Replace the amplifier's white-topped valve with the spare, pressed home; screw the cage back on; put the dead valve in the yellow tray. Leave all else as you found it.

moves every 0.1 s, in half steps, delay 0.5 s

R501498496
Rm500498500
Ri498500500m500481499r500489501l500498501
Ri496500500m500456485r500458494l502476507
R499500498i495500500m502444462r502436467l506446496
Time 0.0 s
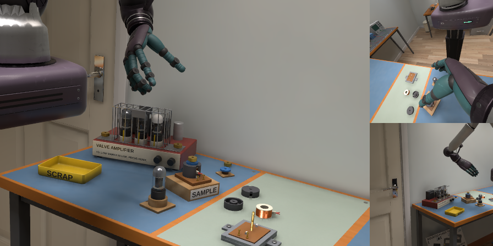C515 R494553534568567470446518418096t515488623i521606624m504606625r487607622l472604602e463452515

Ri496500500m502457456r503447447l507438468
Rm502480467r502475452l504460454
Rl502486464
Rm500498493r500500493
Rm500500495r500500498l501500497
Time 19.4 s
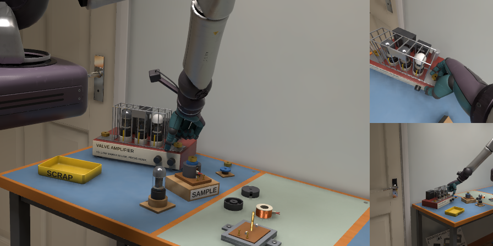C515 R498605575467594510531500595020t515523624i515572625m506543574r490540566l479539560e515491484

hold
hold
R499498498
hold
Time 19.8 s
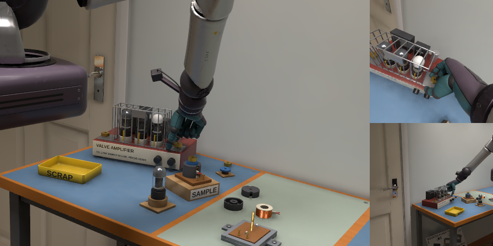C515 R502605580467594510531500595018t515523625i516568625m506543574r490540566l479539560e515493486

hold
hold
hold
hold
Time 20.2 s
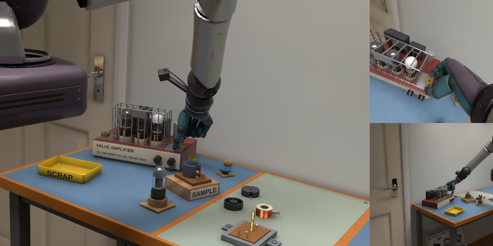C515 R504604580467594510531500595019t515523625i515571626m506543574r490540566l479539560e515493486

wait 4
R505500489
R510502480
R499502481
R483500489
R467500492
R459500490i500498499
R460500482i501496499
R466498475500498500500i501494499
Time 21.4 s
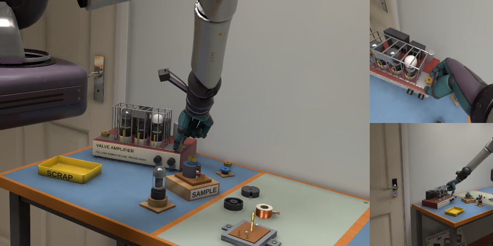C515 R505605578468594510531500595019t515523625i515571626m506543574r490540566l479539560e515493484

R481498471i501492499
R499498475
R514500481i500498500
R526500489i499501500
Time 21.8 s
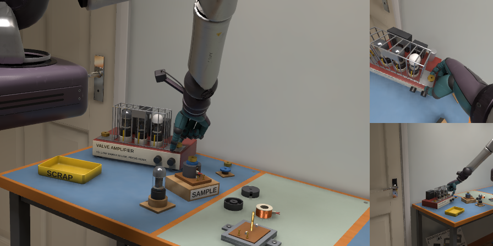C515 R501605577468594511531500595021t515523625i514576626m506543574r490540566l479539560e515492484

R536498498i499502500
R544498505i498504501
R546498514501502498500i498508501
R539500522i497513502
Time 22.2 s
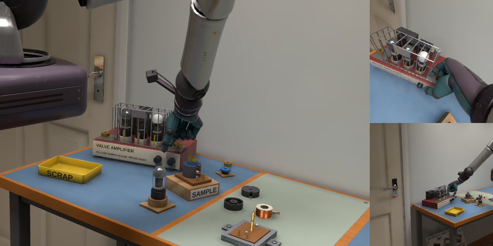C515 R498605573467594510531500595017t515523624i516568625m506543574r490540566l479539560e516492481

R521500527i497517503
R502500528i497520504
R482500520i498513501
R471498508i500499500
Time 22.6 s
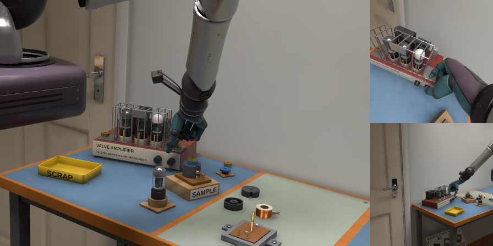C515 R502604573467594510530500595013t515523625i517559623m506543574r490540566l479539560e517493480

R463498497i501494499
R461498490
R463498483i501495500
R468498476i501493500
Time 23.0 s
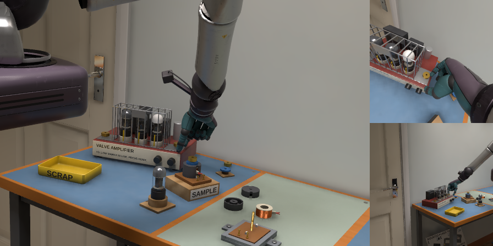C515 R506605577468594511531500595022t515523625i514577626m506543574r490540566l479539560e516494483

R483498472i501492499
R499498475
R514500481i500498499
R524500488i499501500
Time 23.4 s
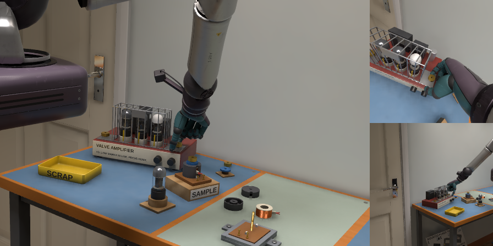C515 R501605577468594511531500595021t515523624i514576626m506543574r490540566l479539560e515492484

R534500498i499502501
R544500505i498504501
R545500516i498507501
R539500522i497513502
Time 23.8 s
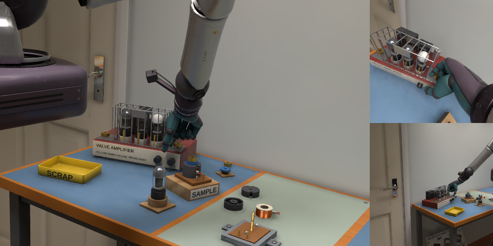C515 R498605573468594511531500595018t515523624i516568625m506543574r490540566l479539560e516491481

R522500530i497517503
R506500535i496520503
R489498530i499508501
R482496524i500498500
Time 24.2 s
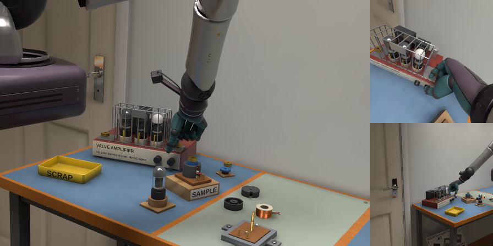C515 R502605572467594510530500595013t515523625i517559623m506543574r490540566l479539560e517493480

R485496514i501494500
R489498507i501494499
hold
hold
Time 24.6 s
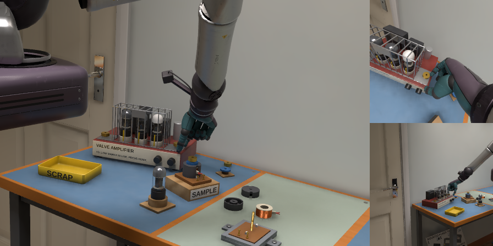C515 R506605577468594510531500595021t515523625i514576626m506543574r490540566l479539560e516494483

hold
hold
hold
Rt500505500i500495500
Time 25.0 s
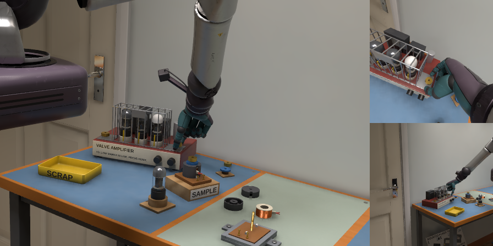C515 R504605580468594511531500595019t515523624i515572626m506543574r490540566l479539560e515493486

hold
Rt500505500i500495500
Rt500505500i500495500
Rt500505500i500495500
Ri500495500
Rt500501500i500499500
Rt501506498i501494498r500500499l500500499
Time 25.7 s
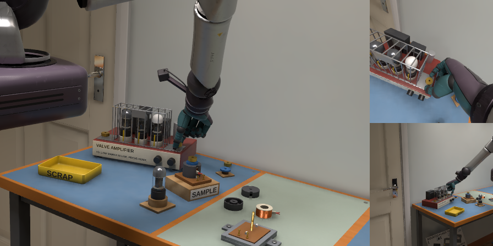C515 R504605580468594511531500595013t515527625i515567625m506543574r490540566l479539560e515493486

Rt501511496i502489496m500500497r500500497l501500497
Rt501515495i502485495
R498498499500492500500i502487496m500500497r500500497
R499496502500478500500i502487496m500500497r500500497l501500497
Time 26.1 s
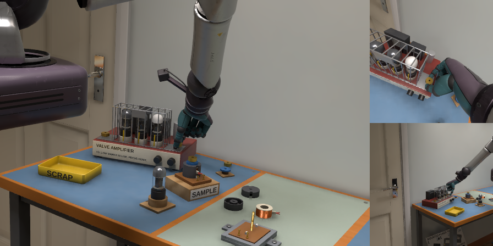C515 R504604580468594511531500595008t515530625i515564626m506543574r490540566l479539560e515493486

R499496502500464500500m500500497e508528494
R501496502500456500500t502514496m500500497r500500497
R499496502502452501500t503514496m500500497r500500497l500500498
R499496502500452500500
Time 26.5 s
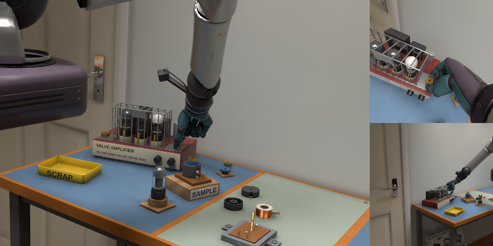C515 R504605580468594510530500595006t515531624i515562625m506543571r490540563l479539557e515494486

R500494500500456500500m500500497r500501497l500501498
R500490500500466500500
R499486498500474500500m500500497l500501499
R499484498500480500500
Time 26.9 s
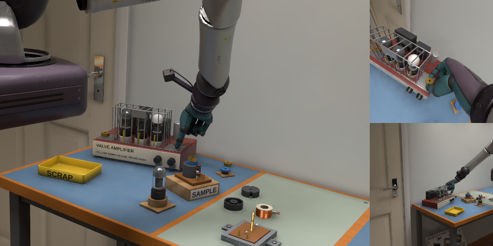C515 R504604580466594503508500600007t514531624i516562625m506544568r490540560l479539554e516499485

R498484499500484500500m500501498r500501499l500501499
hold
hold
Rm500501500r499501499l500501499
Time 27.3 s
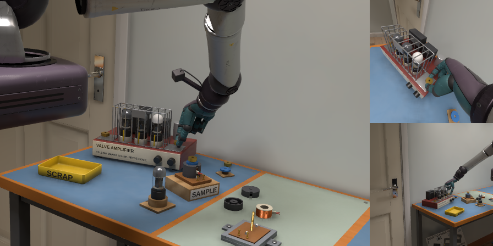C515 R504603580467594495485500599007t515531624i516562625m506544564r490541557l479540552e516503486

hold
hold
hold
hold
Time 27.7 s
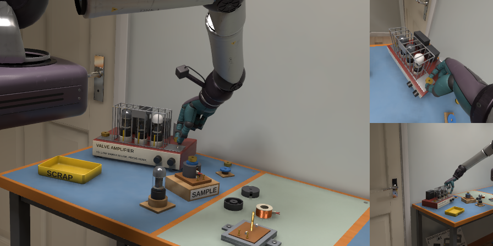C515 R504601580467594493479500598007t515531624i516562625m506545563r490542557l478541551e516503487

R509498497500506500500
R520498496500512500500
R538500491500520500500
R549506490502526501500
R556518487502530501500
R555532489499530502500
R547550491500526500500
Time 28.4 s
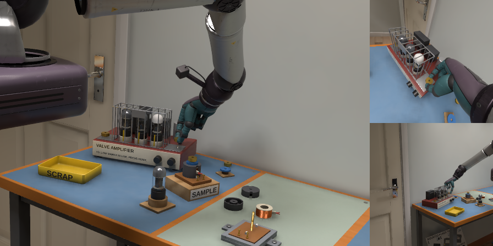C515 R506601580467594494482500598007t515531624i516562625m506545563r490542556l478542551e516502486

R533564493500518500500
R516568494
R507558496
R501544498500502500500
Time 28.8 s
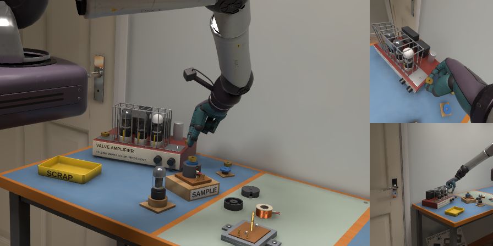C515 R515605579465594500499500600007t515531624i516562625m506545563r490542556l478542551e517504483

R501530498
R499518498
hold
R498502499501500498500
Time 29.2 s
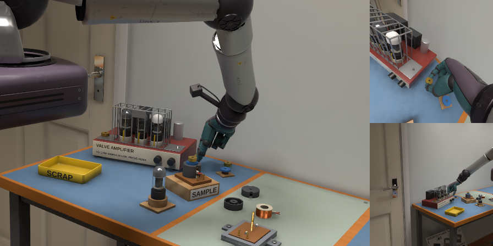C515 R518614578465594502505500600007t515531624i516562625m506545563r490542556l478542551e518512483

hold
hold
hold
R498498499
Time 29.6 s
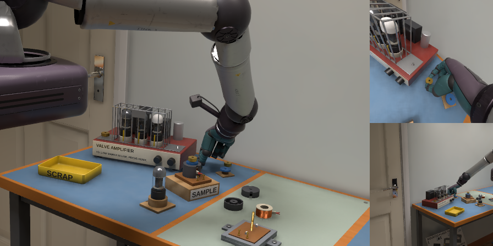C515 R519618578465594502506500600007t515531624i516562625m506545563r490542556l478542551e517516484

hold
hold
hold
Rt500508498i501492498
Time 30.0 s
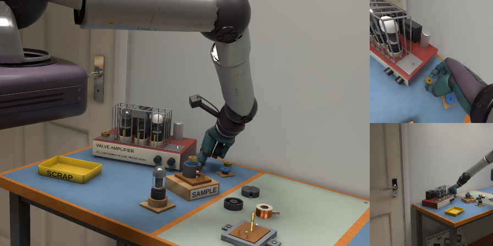C515 R519618578466594502506500600007t516531624i516562625m506545563r490542556l478542551e517515484

R499500498t500501500i500499500
R497500497t500498500i500502500
Rt500496500i500503500
Rt500493500i500506500m500500502r500499502l500499501
Rt500492500i500506500m500501504r500497503
Rt499492500i500507500m500498507r500498506l501498505
Rt499493500i500505500m500498508l501499503
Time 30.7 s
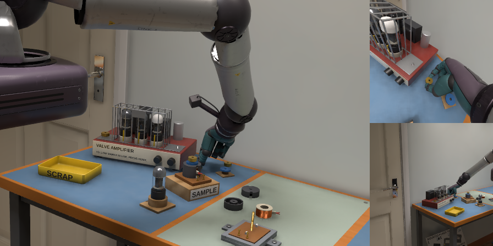C515 R519618578466594502506500600009t516531624i515564626m506545563r490542556l478542551e517515484

Rt498495500i499504500m500498507l501499506
Rt498497501i499501500m500500505r500500505l500499505
R498492499t499504500i500496500m500500502
R499478498t500510499i501490499m500500498r500501501l501500500
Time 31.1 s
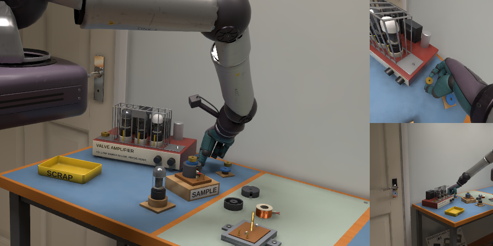C515 R519618578466594502506500600017t516525624i515569625m506546565r490540558l478541552e517515484

R498452493498500499500t501516497i502486497m500500497r500500497l501501497
R493420481494500498500t500499500i500501500m500500501r500500501l501500501
R486394469489498495500l500500502
R478378456486498492500r500500502l500500502
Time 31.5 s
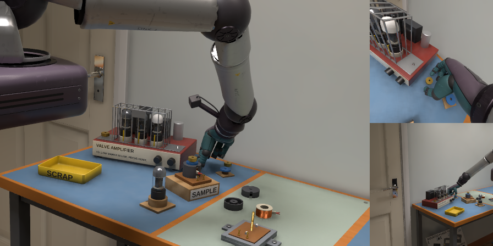C515 R518618578466594502506500600022t515521624i515573625m506543574r490540564l478539558e517515484

R474370448482498490500r500500501l500500501
R467370449481498488500
R457378456482498484500
R438396475484500476500
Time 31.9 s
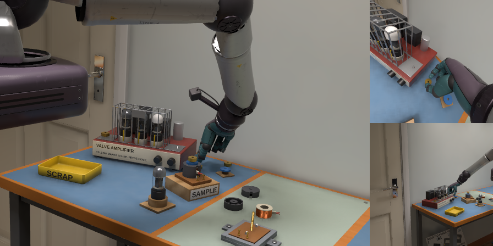C515 R518610577466594501506501600009t515530623i516565624m507543573r490540564l479539558e518504482

R420418497487504467500
R404448521491506460500
R397468536494508457500
R406484543497506460500e332424615
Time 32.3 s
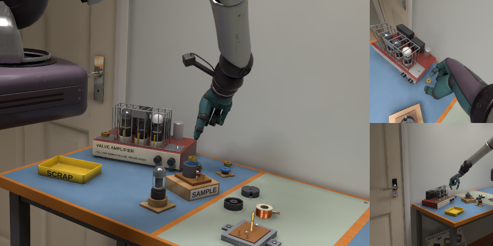C515 R514589569472596491505511599018t515524624i515570625m507543574r490540566l479539560e511477481

R417490540501506463500e329448605
R426494536501504467500
R429496535503504470500
R431496536502504471500
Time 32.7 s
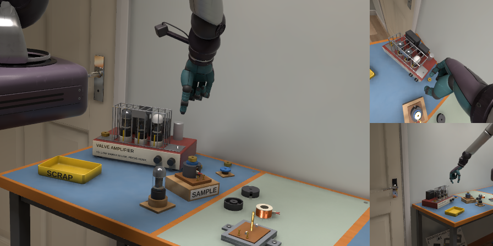C515 R502577568490598484510517598018t515523624i515570625m507543574r490540566l479539560e490455493

R431496536501506469500
R429498535501506469500
R426498538501506467500
R423498540500506465500
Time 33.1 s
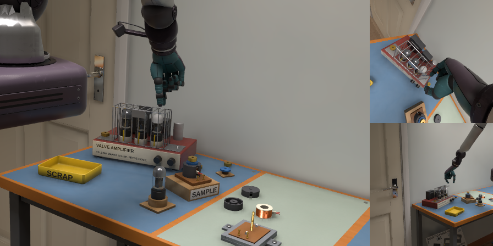C515 R488576576512598483517515597018t515523624i515570625m507543574r490540566l479539560e462448510

R415498546501506461500
R403500552501506456500
R399512553501506454500e289644479
R404528550502506457500
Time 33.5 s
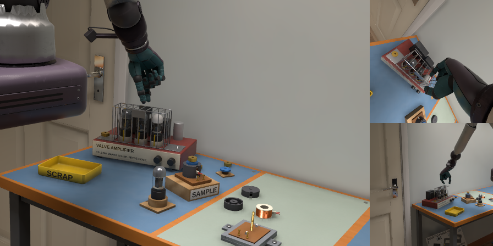C515 R477576582527595483523511597018t515523624i515570625m507543574r490540566l479539560e429452521

R424554538502504465500
R448580526501502475500
R471592512500502485500
R488592505
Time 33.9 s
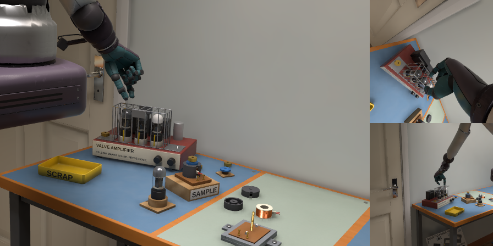C515 R466576589544588481528507596018t515523624i515570625m507543574r490540566l479539560e393469522

R494574498
R499554498
R501532496
hold
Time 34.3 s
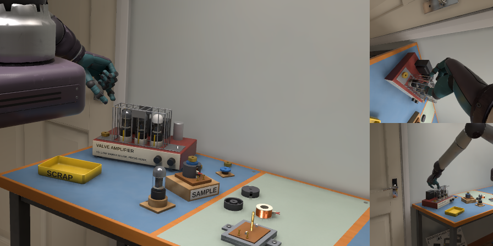C515 R454585596560578480531501595018t515523624i515570625m507543574r490540566l479539560e377493520

hold
hold
hold
hold
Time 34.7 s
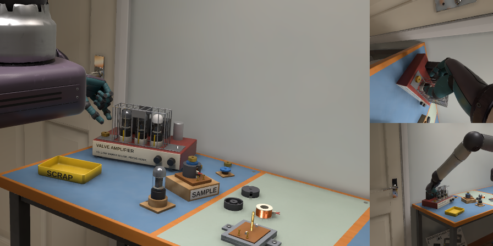C515 R453597597561576480531500595018t515523624i515570625m507543574r490540566l479539560e376503522

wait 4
R501496498
hold
hold
hold
R501500496
R503506497502498501500
R503516497
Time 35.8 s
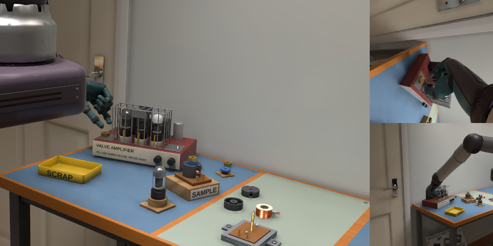C515 R453598597561577480531500595018t515523624i515570625m507543574r490540566l479539560e376503522

R501524496
R501526496
R501524496
R501514498
hold
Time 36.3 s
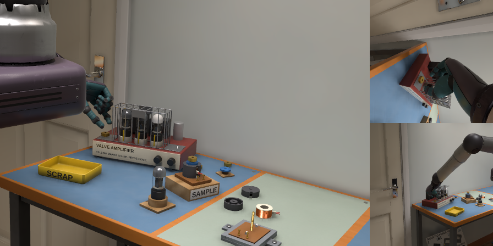C515 R453599597561577481531500595018t515523624i515570625m507543574r490540566l479539560e376504522

hold
hold
hold
hold
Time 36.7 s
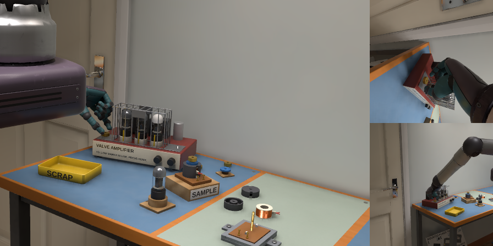C515 R454603597561577481530500595018t515523624i515570625m507543574r490540566l479539560e376508522

hold
R509502484
R514506475498502499500
R505506476
R486504485
R470500489
R462500487
R462500480i500495499
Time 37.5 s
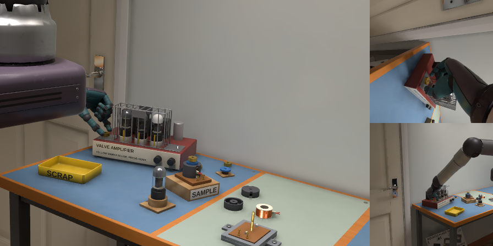C515 R454604596561577481530500595018t515523624i515570625m507543574r490540566l479539560e375508522

R468498476i501491499
R482498470i501488499
R498498470i501487499
R518500474i501486498
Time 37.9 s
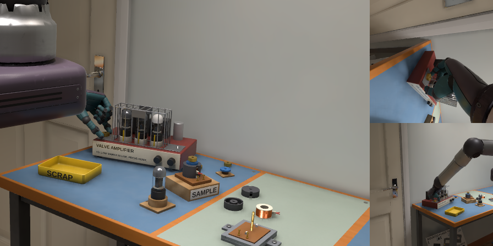C515 R452605594561576479531500595021t515523624i514576626m507543574r490540566l479539560e373508520

R533500479i501486498
R539498497i500499500
R539498508i499505501
R537498515i499508501
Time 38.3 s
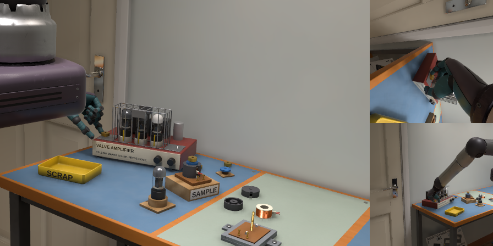C515 R447605591561577481530500595021t515523624i515576626m507543574r490540566l479539560e370508516

R534500520i498512502
R520502525i498516503
R505502526i498517503
R486502519i499512501
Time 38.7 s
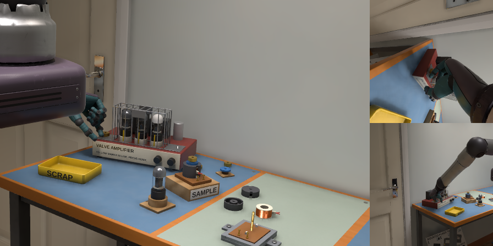C515 R452605589561577480531500595013t515523624i516560623m507543574r490540566l479539560e371508518

R474498509i500501500
R465498498i501495499
R461498490
R464498481i501494499
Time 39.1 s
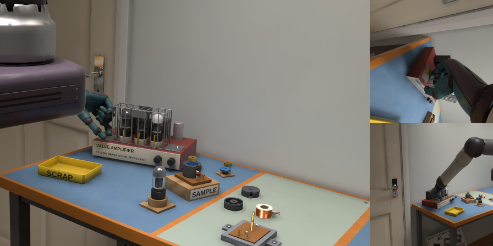C515 R456605591561576479531500595018t515524624i515571625m507543574r490540566l479539560e375508521

R470498474i501491499
R484498470i501489499
R498498470i501488499
R518498474i500486499
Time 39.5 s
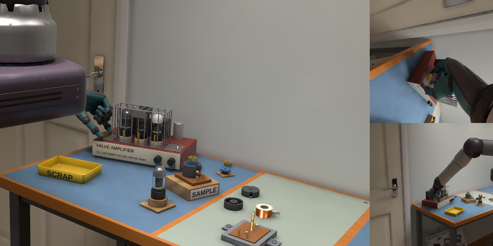C515 R452605593561576479531500595022t515523624i514577626m507543574r490540566l479539560e373508520

R533500479i500486498
R539500495i500498500
R538498505i500504500
R538498513i499508501
